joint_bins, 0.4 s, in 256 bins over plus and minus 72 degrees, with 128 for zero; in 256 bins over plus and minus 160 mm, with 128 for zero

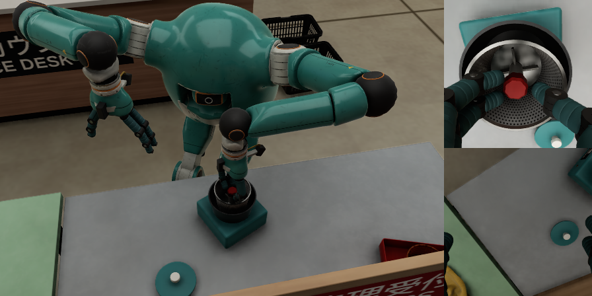R joints 154 59 -88 89 123 -100 -25, 493 -92 1030, 0 0 -100, 0 100 0, 126, tips 0 -75 146, 12 74 147, -12 74 147. L joints 142 75 -98 122 -71 78 112, 442 162 856, 1 0 -100, 76 65 0, 27, tips 0 22 145, 12 -21 147, -12 -21 146. Torso joints 310. Base. Camera 1041 297 1696, -65 -18 -74, -26 96 0

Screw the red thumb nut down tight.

128 128 128 128 128 128 128 255 128 128 128 128 128 128 128 128 128 133 128 121 129 129 124 208 44 128 125 128 128 131 128 128 131 128 128 128 128 128
